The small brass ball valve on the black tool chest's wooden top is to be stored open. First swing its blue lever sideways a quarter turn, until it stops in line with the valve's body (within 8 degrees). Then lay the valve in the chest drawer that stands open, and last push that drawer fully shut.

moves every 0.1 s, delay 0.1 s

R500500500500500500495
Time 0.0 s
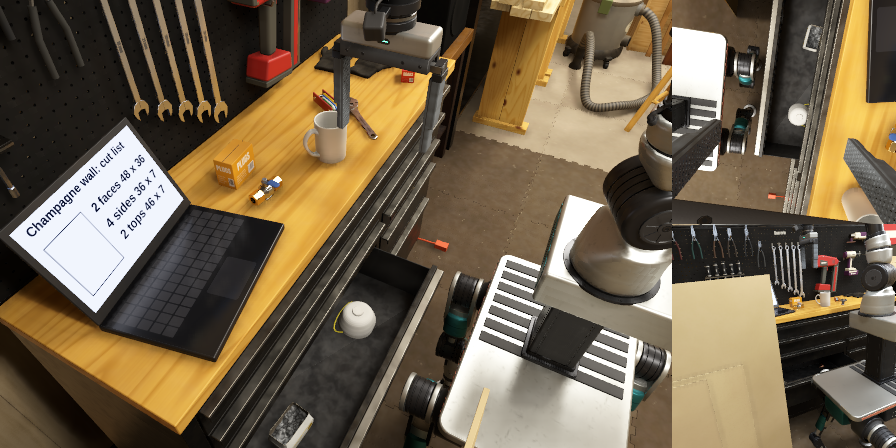C546 R519610404500600500412500548128e604535383

R496504503500504501500
R489510508500509502489
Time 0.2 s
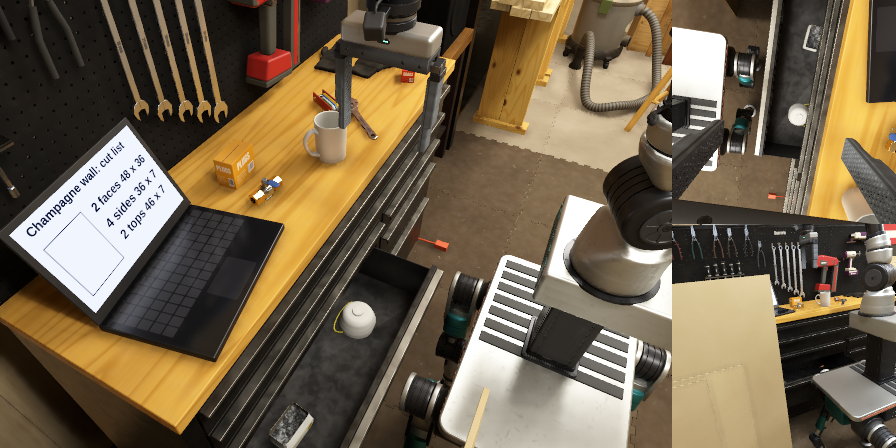C546 R519611404500600500412500548123e604535383

R479520516499518503500
R470529524499526504489
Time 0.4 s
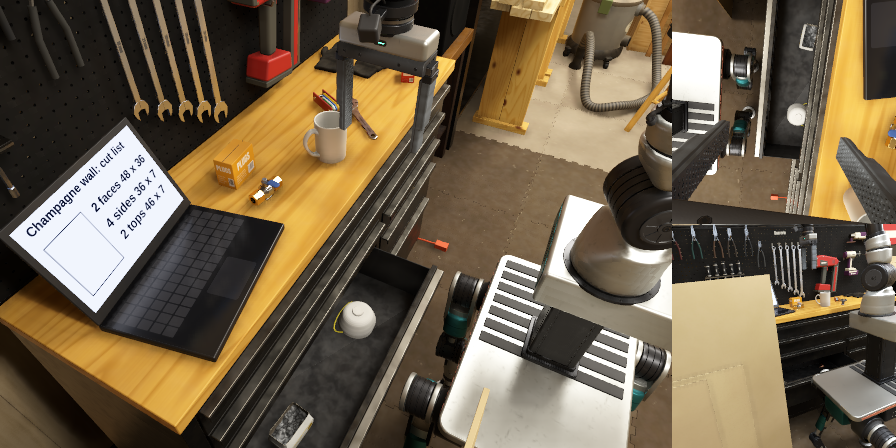C546 R516613406498600500416499555112e602536384

R463535529498533505500
R460538532499536506489
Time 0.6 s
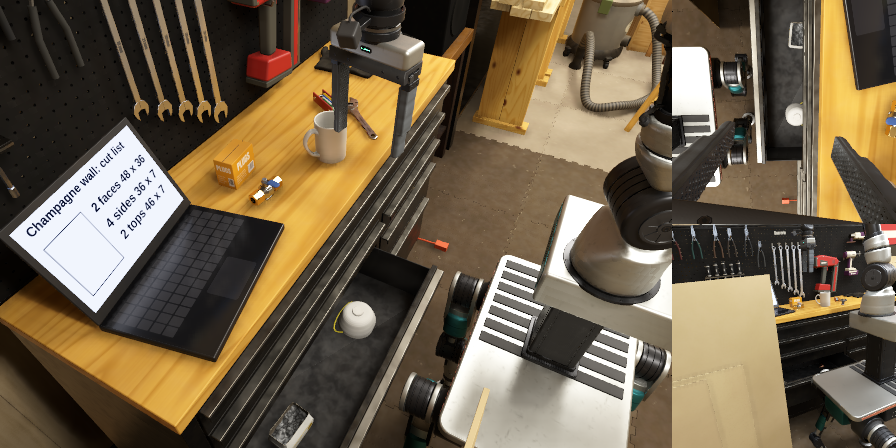C546 R510619410496600500427497569101e596537385

R459538533499537507500
R459539533499537507490
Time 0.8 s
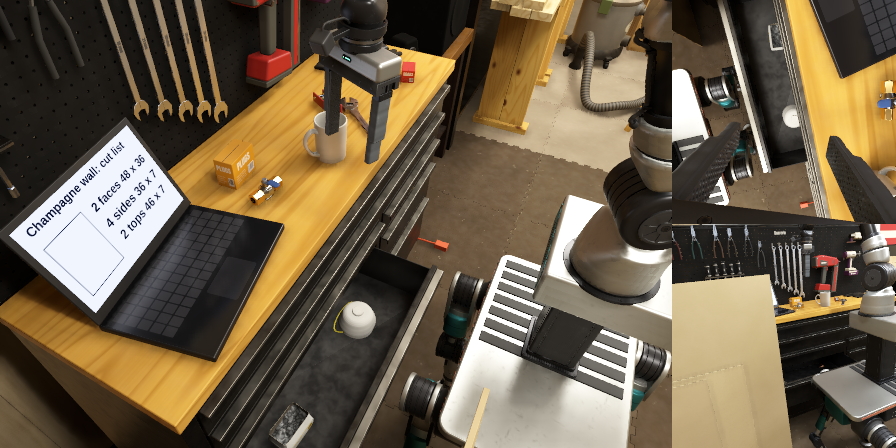C546 R503625416493600500444496583090e590539386

R459539533499537507500
R459539533499536507489
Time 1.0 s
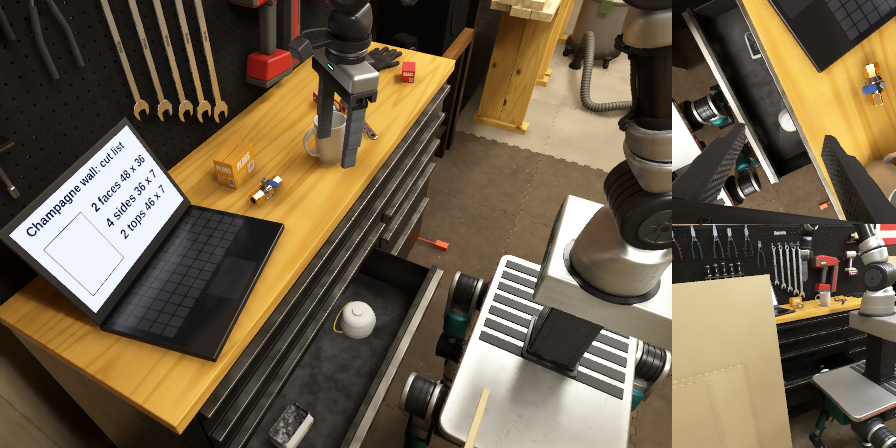C546 R497631421489599501463495593080e584542388

R459539534499536507500
R459538533499536507489
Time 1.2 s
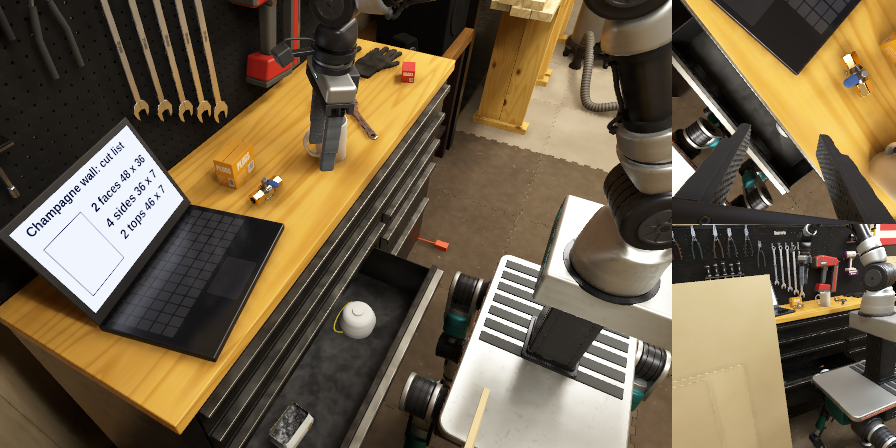C546 R490638427486599503483494598069e577545389

R459538534499537507500
R459538534499537507489
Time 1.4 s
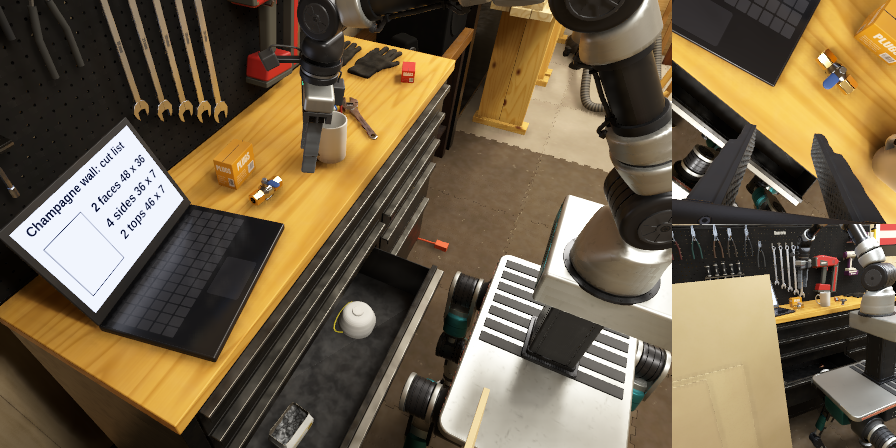C546 R483644432484598506504495600058e570550390

R459539534499536507500
R460539534499536507495
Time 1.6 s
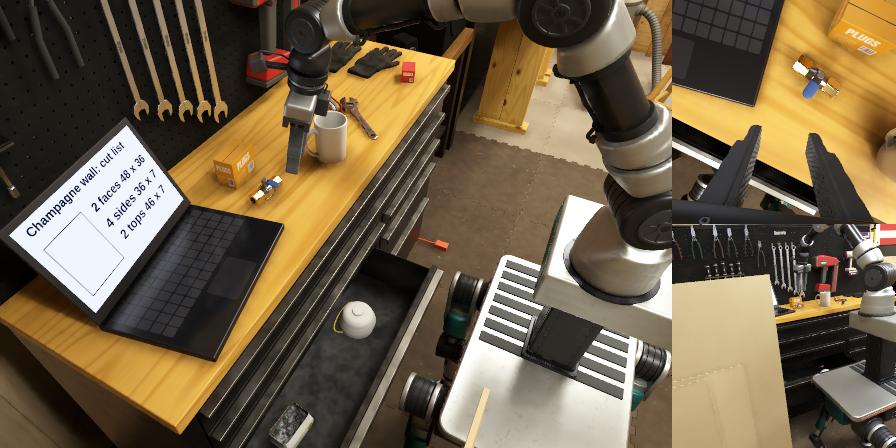C546 R476651438481598509525496597047e563555392

R464535530499533506500
R470528524500527506500
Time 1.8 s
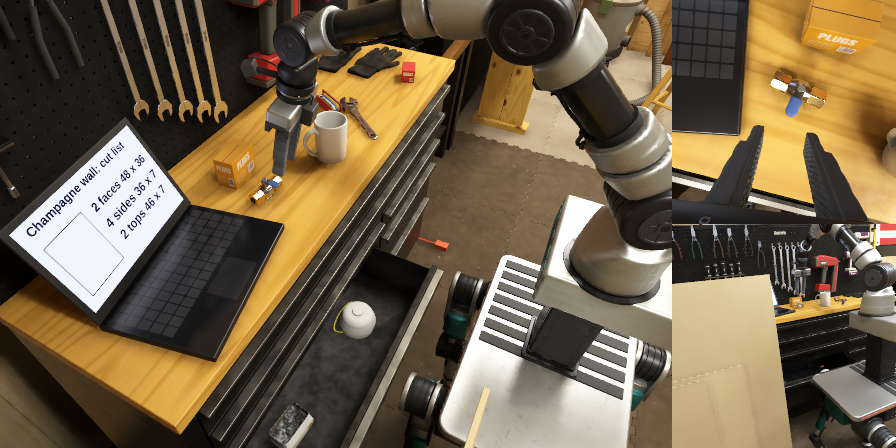C546 R470657443480597512544498590042e557561393

R480519516500518504500
R489510509
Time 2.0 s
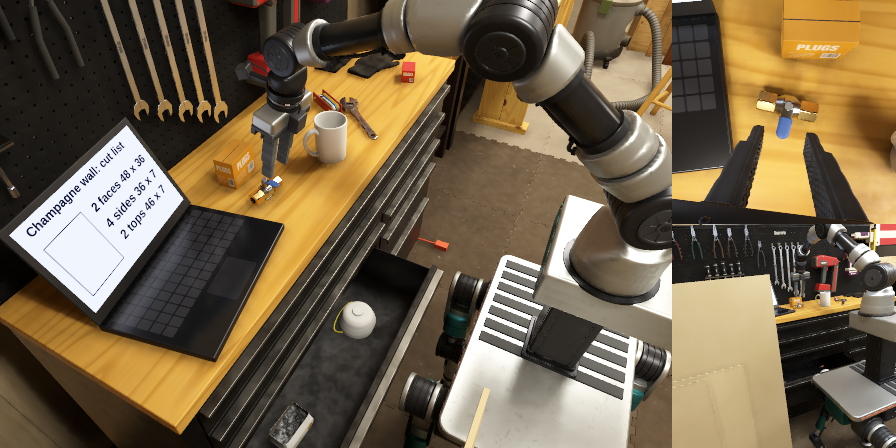C546 R466661447479597514555500583042e553566393

R496504504500504501500
hold
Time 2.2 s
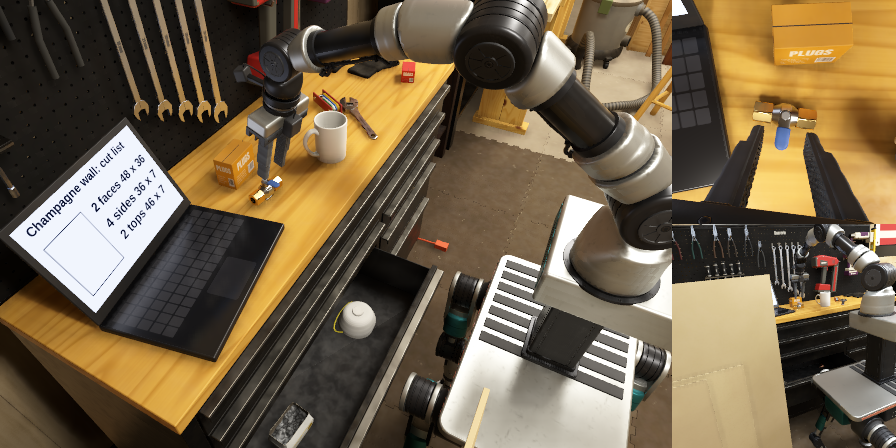C546 R465662448479597515558500582042e552567394

hold
hold
R502510499500499500497
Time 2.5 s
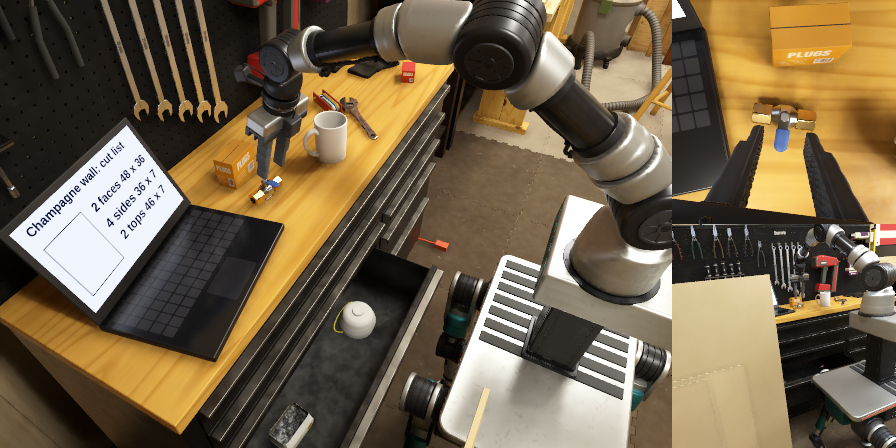C546 R465662448479597515558500581042e552567394

R503520498500499501495
R502527498
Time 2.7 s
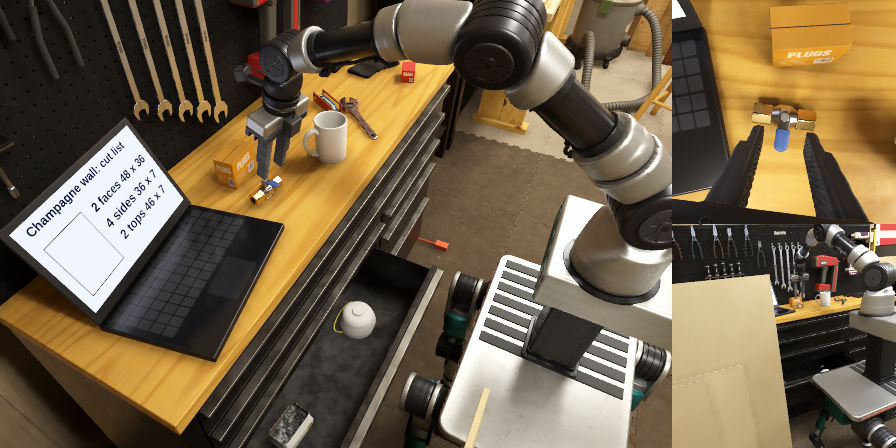C546 R465663447479597515558500581037e552567394

R500526500
R499521501
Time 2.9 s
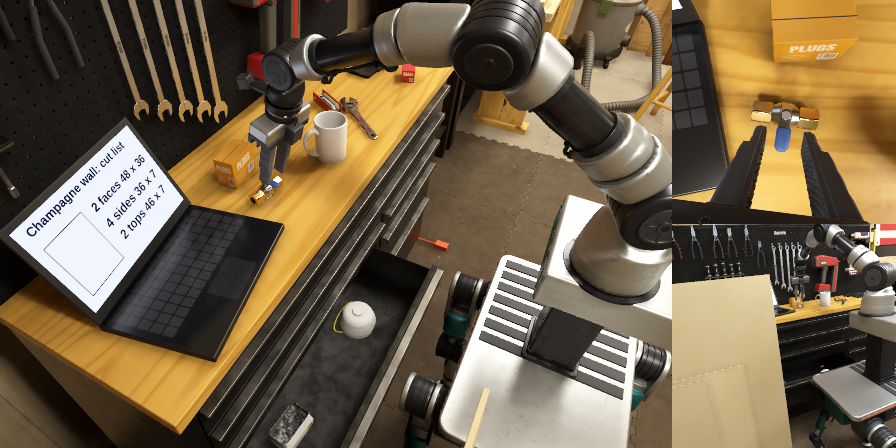C546 R466668447478597515558501582037e551568394

R499516501500500500463
R499509501
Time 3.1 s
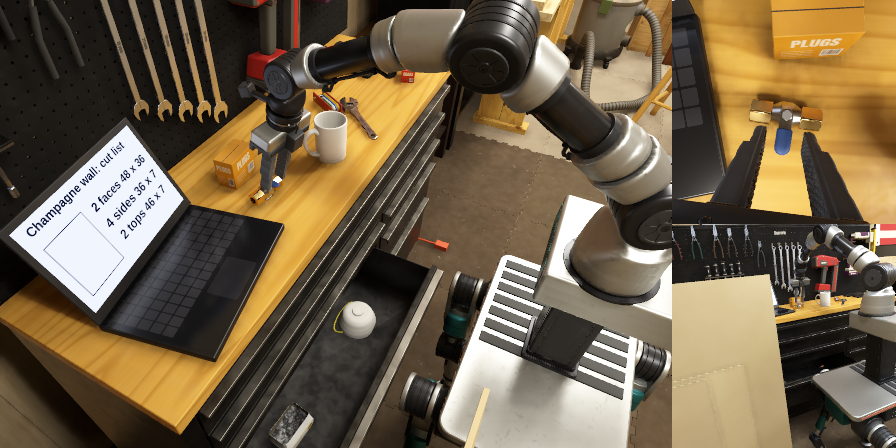C546 R465671447478597515558501582027e550570394

hold
hold
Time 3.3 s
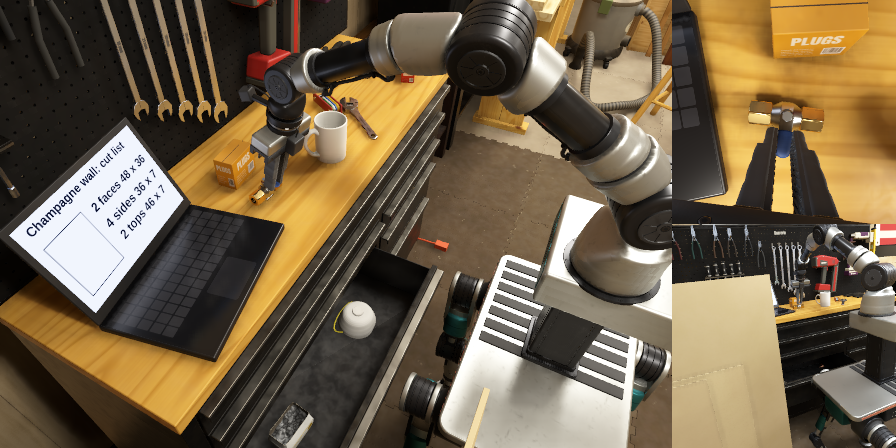C546 R465672447478596515558501582014e550570394

R499503500500501499500
R498499498500506499500
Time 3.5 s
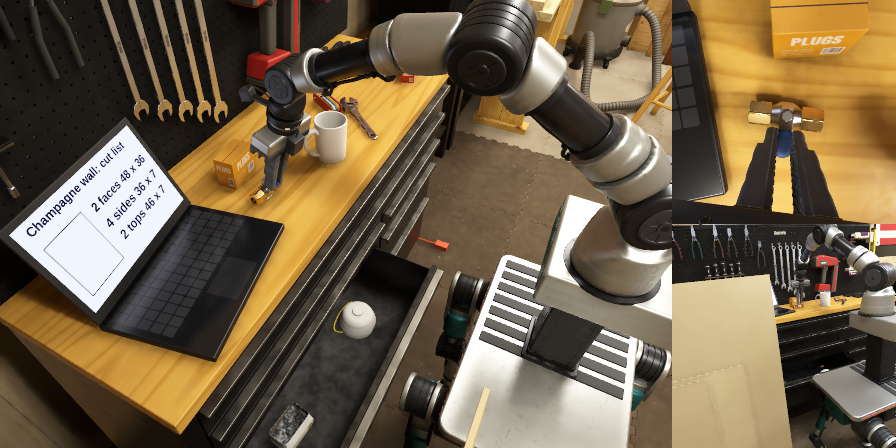C546 R465672447478596515558501582014e550570394

R496495495500512500500
R494494492500520500500
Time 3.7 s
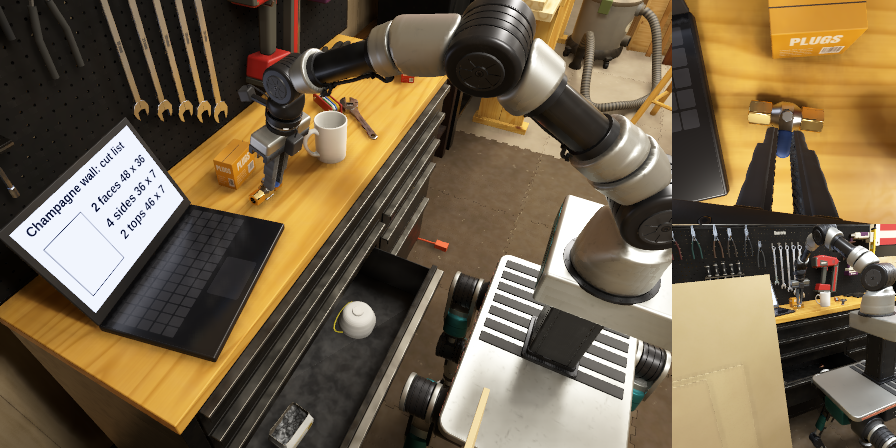C546 R465672447480597516562500578014e549570393

R492493490500527500500
R492497490501531500500
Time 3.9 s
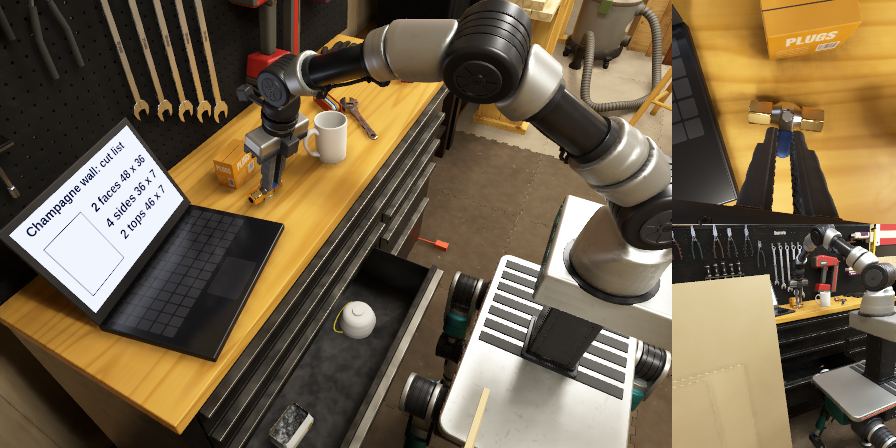C546 R464671446482597518572500569014e547572390

R492501490501531500500
R494505492501524500500
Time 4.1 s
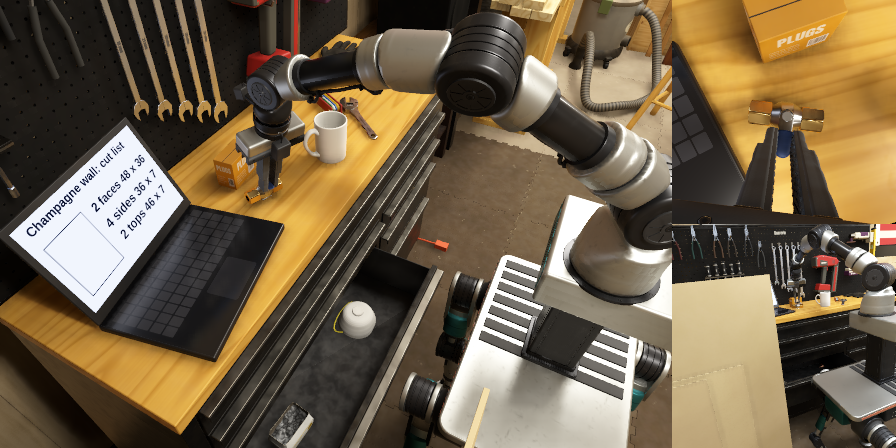C546 R462671444486597522584500555014e545575386

R495507494500516501526
R497507497500508501500
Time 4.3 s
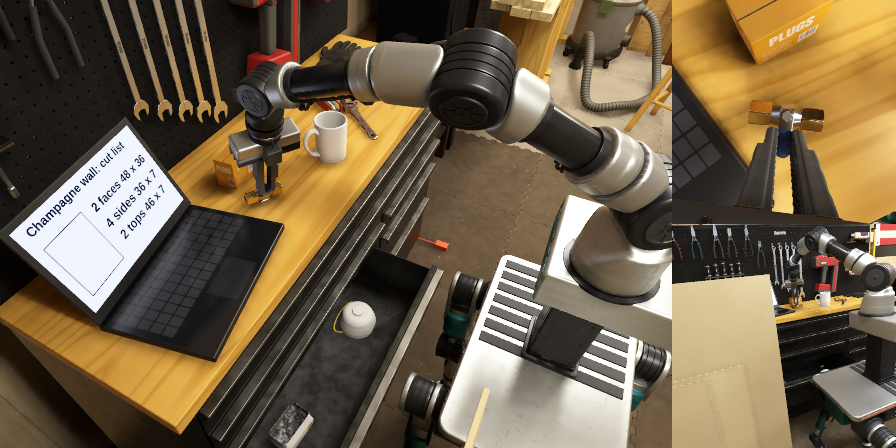C546 R462672443489597523589500545022e543578384

hold
R500502500500501500500
